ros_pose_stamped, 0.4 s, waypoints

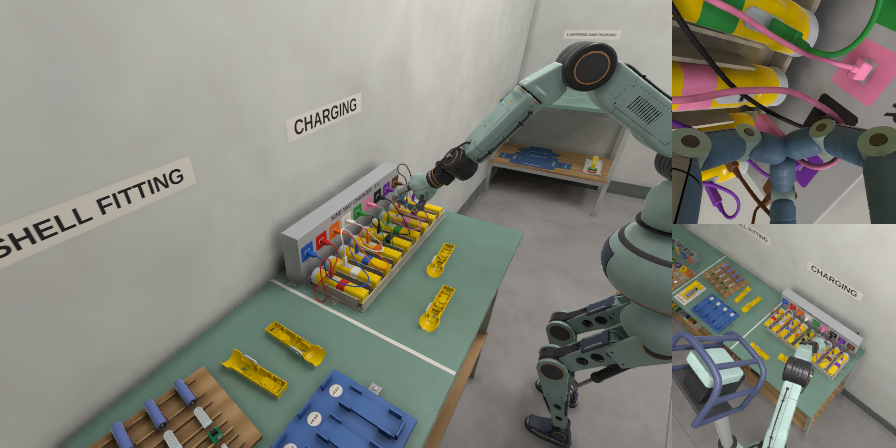R 655 210 108, 73 -3 -69, 68 -7 73, 0, tips 0 -6 130, 8 3 132, -8 4 132. Base. Camera 192 1162 679, 52 -67 -53, -80 -59 -4
pose: {position: {x: 0.6546, y: 0.2095, z: 0.1084}, orientation: {x: 0.675, y: 0.623, z: 0.278, w: 0.281}}
gripper: {position: 0.0003}
thumb: {thumb_x: 0.0000, thumb_y: -0.0064, thumb_z: 0.1305}
index: {index_x: 0.0085, index_y: 0.0033, index_z: 0.1324}
middle: {middle_x: -0.0081, middle_y: 0.0037, middle_z: 0.1322}
base: {forward: 0.0000, left: 0.0000, turn_left: 0.000}

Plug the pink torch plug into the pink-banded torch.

pose: {position: {x: 0.6576, y: 0.2093, z: 0.0974}, orientation: {x: 0.661, y: 0.638, z: 0.284, w: 0.274}}
gripper: {position: 0.0000}
thumb: {thumb_x: 0.0000, thumb_y: -0.0001, thumb_z: 0.1262}
index: {index_x: -0.0054, index_y: -0.0034, index_z: 0.1212}
middle: {middle_x: 0.0044, middle_y: -0.0027, middle_z: 0.1220}
base: {forward: 0.0000, left: 0.0001, turn_left: 0.000}
